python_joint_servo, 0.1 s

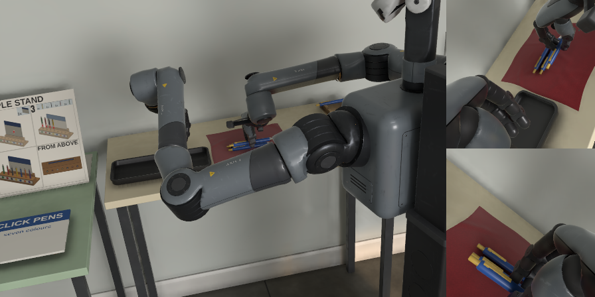R joints 89 10 -76 70 -141 88 -86, 583 158 852, 20 -5 -98, 95 -25 21, 8, tips 17 34 123, 25 58 124, 6 58 124, -14 42 56. L joints 20 69 3 105 88 -86 -21, 544 392 942, -5 6 -100, -72 69 8, 30, tips 17 -23 124, 26 -70 125, 6 -70 125, -13 -40 66. Torso joints 547. Base. Camera -762 717 1622, 83 -29 -48, -38 -92 -11
right.servo_j([1.553, 0.169, -1.330, 1.215, -2.459, 1.542, -1.501])
right.gripper.move(0.008)
right.move_thumb(0.017, 0.034, 0.123)
right.move_index(0.025, 0.058, 0.124)
right.move_middle(0.006, 0.058, 0.124)
right.move_ring(-0.014, 0.042, 0.056)
left.servo_j([0.348, 1.212, 0.059, 1.826, 1.540, -1.505, -0.375])
left.gripper.move(0.030)
left.move_thumb(0.017, -0.023, 0.124)
left.move_index(0.026, -0.070, 0.125)
left.move_middle(0.006, -0.070, 0.125)
left.move_ring(-0.013, -0.040, 0.066)
torso.move(0.547)
base.move(0.000, 0.000, 0.000)

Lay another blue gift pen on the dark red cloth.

right.servo_j([1.526, 0.153, -1.362, 1.172, -2.479, 1.487, -1.491])
right.gripper.move(0.000)
right.move_thumb(0.018, 0.045, 0.120)
right.move_index(0.025, 0.053, 0.123)
right.move_middle(0.006, 0.054, 0.122)
right.move_ring(-0.013, 0.042, 0.056)
left.servo_j([0.354, 1.211, 0.055, 1.824, 1.540, -1.505, -0.374])
left.move_thumb(0.017, -0.024, 0.124)
left.move_index(0.025, -0.070, 0.125)
torso.move(0.546)
